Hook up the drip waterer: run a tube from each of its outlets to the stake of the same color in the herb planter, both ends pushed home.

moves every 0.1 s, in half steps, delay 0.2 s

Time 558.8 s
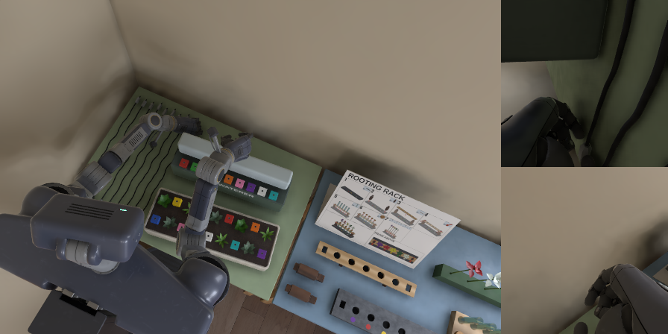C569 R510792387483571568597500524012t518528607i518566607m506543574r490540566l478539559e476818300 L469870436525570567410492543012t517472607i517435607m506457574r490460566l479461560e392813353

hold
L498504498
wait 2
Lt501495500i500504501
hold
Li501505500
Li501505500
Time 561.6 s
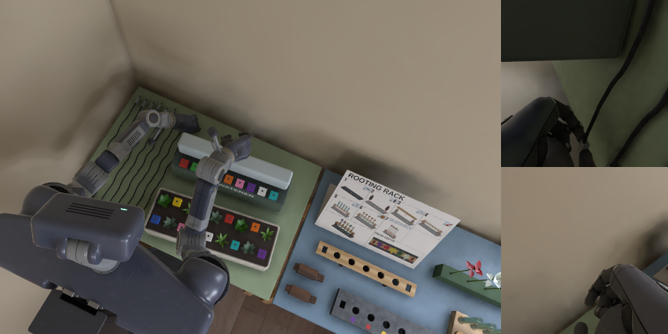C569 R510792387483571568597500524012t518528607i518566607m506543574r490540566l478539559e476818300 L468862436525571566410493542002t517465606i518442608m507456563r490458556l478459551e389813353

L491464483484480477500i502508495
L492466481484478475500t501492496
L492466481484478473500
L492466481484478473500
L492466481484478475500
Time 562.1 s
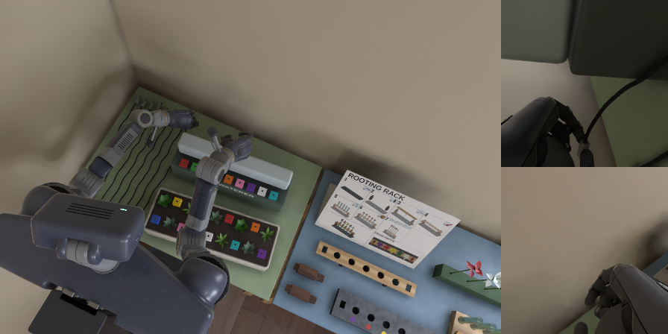C569 R510792387483571568597500524012t518528607i518566607m506543574r490540566l478539559e476818300 L466850432529574561405517525002t519466606i519442608m507455562r490457555l478458551e385818344

L492466481482478474500
L492466481482478472500
L492466481484478473500
L492466481484478475500
L492466481484480475500
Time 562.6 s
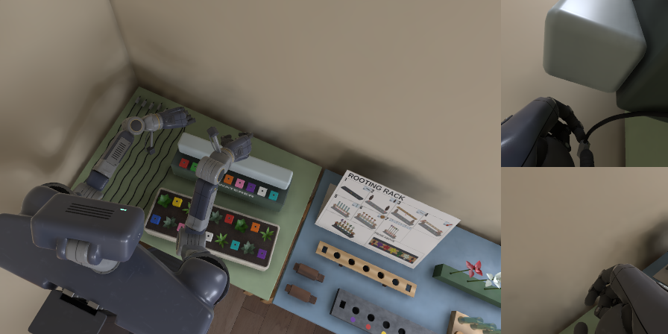C569 R510792387483571568597500524012t518528607i518566607m506543574r490540566l478539559e476818300 L464841427535575556409541503002t519466606i519442608m507455562r490457555l478458551e385823335

L492466481484478475500
L492468481484478475500
L492468481484478473500
L492468481484478473500
L492466481482478474500
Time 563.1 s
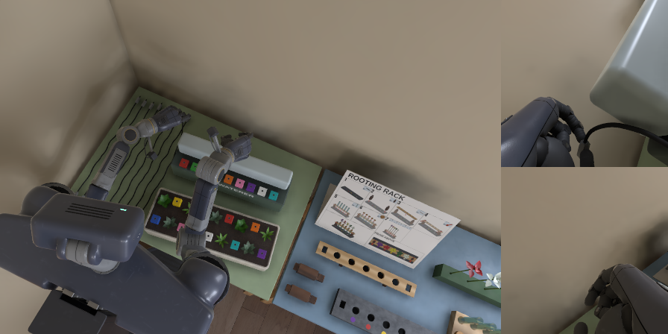C569 R510792387483571568597500524012t518528607i518566607m506543574r490540566l478539559e476818300 L462833422542574553423560477002t519466606i519442608m507455562r490457555l478458551e387826324

L492466481482478474500t500492496i501507496
L492468479484478475500
L492468479484478475500
L492466481484480473500
L492468481484480473500
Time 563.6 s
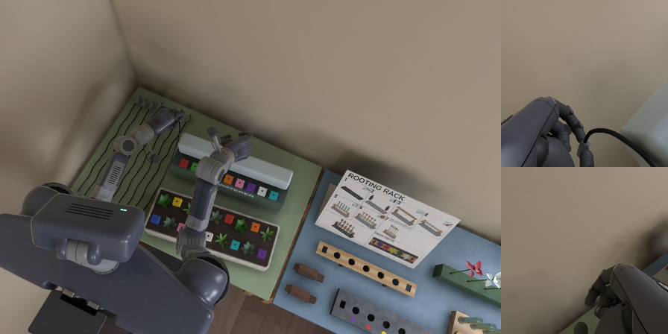C569 R510792387483571568597500524012t518528607i518566607m506543574r490540566l478539559e476818300 L459824418549571551448571453002t518466606i519442608m507455562r490457555l478458551e390828313

L490468481482478474500
L492468479482478474500
L492466479484478473500
L492468479482478472500
L492468479482478474500
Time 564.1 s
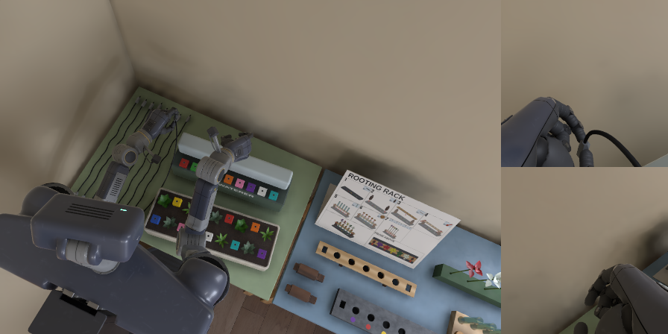C569 R510792387483571568597500524012t518528607i518566607m506543574r490540566l478539559e476818300 L457815413556565551477571434002t518466606i519442608m507455562r490457555l478458551e392829304

L492468479482478474500
L492468481482478472500
L492468481484478473500
L492468481484478475500
L492470481482478474500
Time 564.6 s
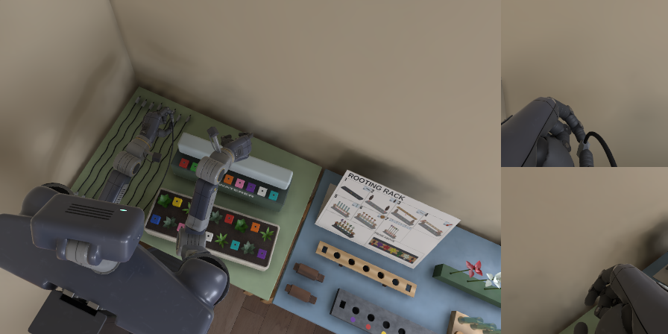C569 R510792387483571568597500524012t518528607i518566607m506543574r490540566l478539559e476818300 L455806408561559553509561421002t518466606i519442608m507455562r490457555l478458551e392828299

L491470483484480475500
L491472483488482479500
L493478485489484483500
L495482488489486485500
L497484490491490487500
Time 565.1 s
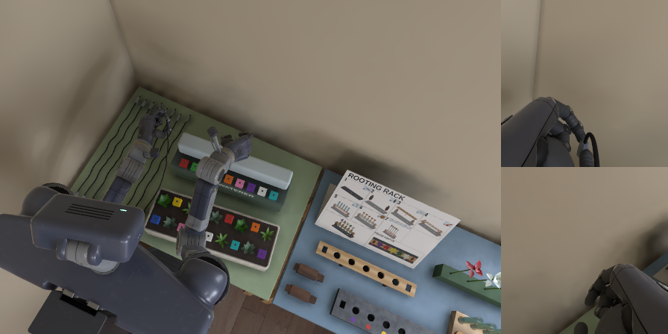C569 R510792387483571568597500524012t518528607i518566607m506543574r490540566l478539559e476818300 L453798404563552557537544418002t518466606i519442608m507455562r490457555l478458551e391828301

L497488492495494492500
L498494496498496496500
hold
hold
hold
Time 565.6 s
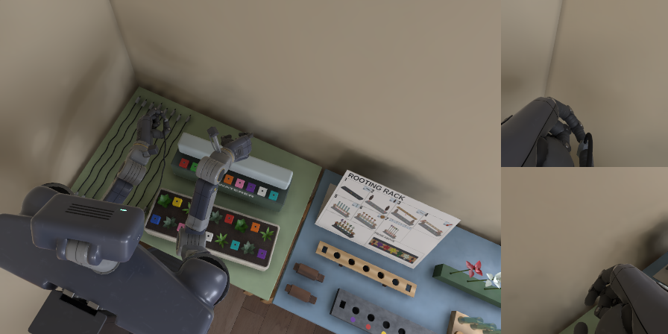C569 R510792387483571568597500524012t518528607i518566607m506543574r490540566l478539559e476818300 L452794402563550559548535420002t518466606i519442608m507455562r490457555l478458551e390829305

B495500500
B483500500
B467500500
B454501500
B446501500
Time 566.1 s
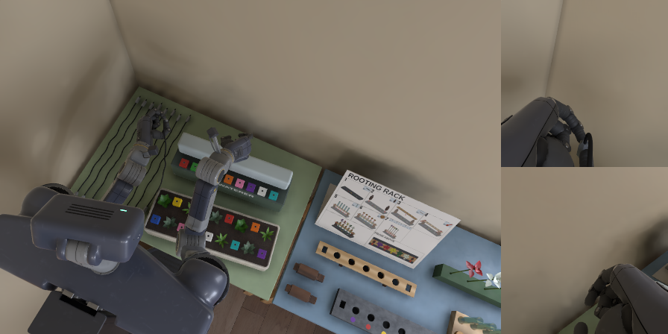C569 R509792386483571568597500524012t518528607i518566607m506543574r490540566l478539559e475818298 L452795400563550559548534419002t518466606i519442608m507455562r490457555l478458551e389829302

B443501500
B445500500
L503504506 B452500500
B464501500
B479501500
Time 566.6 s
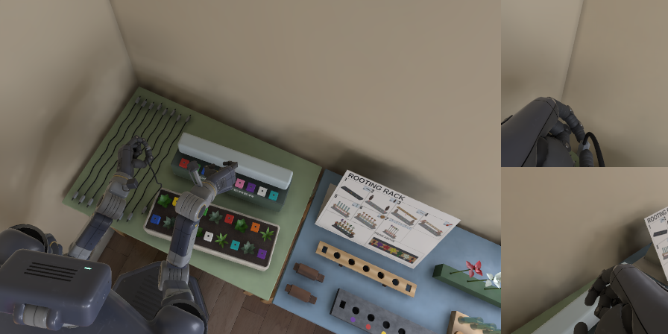C569 R496791358483571569597500524012t518528607i518566607m506543574r490540566l478539559e463818272 L439794372563549560548535420002t518466606i519442608m507455562r490457555l478458551e377829277

B493500500
hold
hold
hold
hold
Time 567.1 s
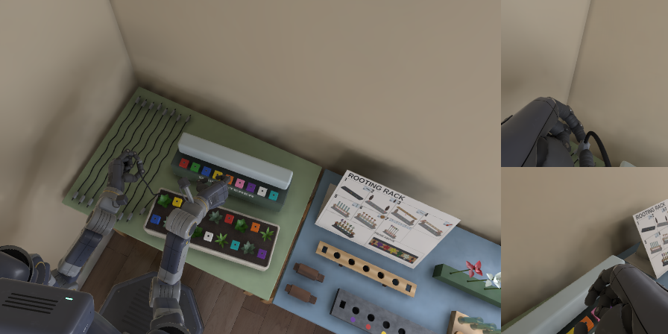C569 R492792350483571568597500524012t518528607i518566607m506543574r490540566l478539559e458818263 L435795364563550559548535420002t518466606i519442608m507455562r490457555l478458551e373829268

hold
hold
hold
hold
hold
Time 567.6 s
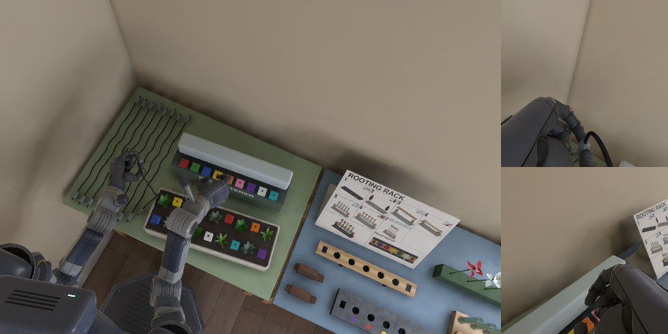C569 R492791349483571568597500524012t518528607i518566607m506543574r490540566l478539559e458818262 L434794363563549560548535420002t518466606i519442608m507455562r490457555l478458551e373829267

hold
hold
hold
hold
hold
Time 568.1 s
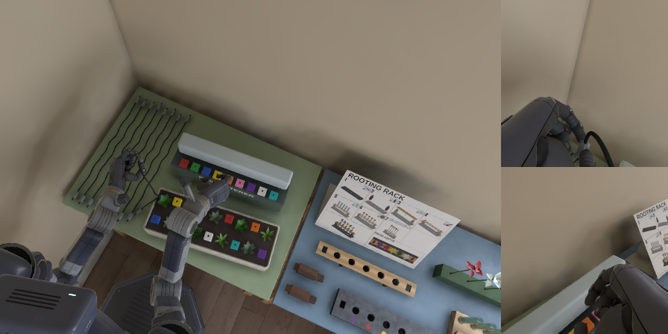C569 R492792349483571568597500524012t518528607i518566607m506543574r490540566l478539559e458818262 L435794364563549560548535420002t518466606i519442608m507455562r490457555l478458551e373829267

hold
Rt499498500i499502501 L498486500
Rt499497500i499504501 L496470504500502500500
L493456509502504500500
R498500498i500502500 L493446513502504498500
